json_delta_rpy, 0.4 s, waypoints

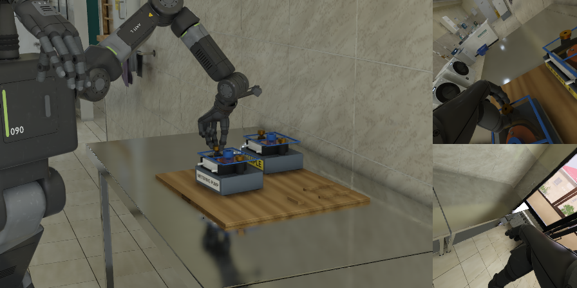R 462 -197 451, 0 0 -100, 100 0 0, 96, tips 15 -12 123, 21 106 124, 4 106 125, -13 107 122, -28 104 102. L 130 616 122, 0 0 -100, 97 -25 0, 20, tips 15 -30 124, 23 -65 125, 6 -65 125, -10 -40 65, -21 -39 59. Camera 1436 -937 616, -63 74 -23, 77 64 -2

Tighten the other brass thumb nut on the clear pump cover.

{"right": {"position": {"x": 0.5, "y": -0.7, "z": -0.1}}, "left": {"position": {"x": -0.4, "y": -0.9, "z": 0.3}, "rotation": {"roll": 0.3, "pitch": -0.1, "yaw": -46.3}, "grip": 0.02, "thumb": {"thumb_x": 0.8, "thumb_y": -18.6, "thumb_z": -6.3}, "index": {"index_x": -0.8, "index_y": 7.7, "index_z": -2.3}, "middle": {"middle_x": -0.4, "middle_y": 9.0, "middle_z": -3.4}, "ring": {"ring_x": 0.0, "ring_y": 0.0, "ring_z": -4.3}, "little": {"little_x": 0.8, "little_y": -0.5, "little_z": -4.1}}}
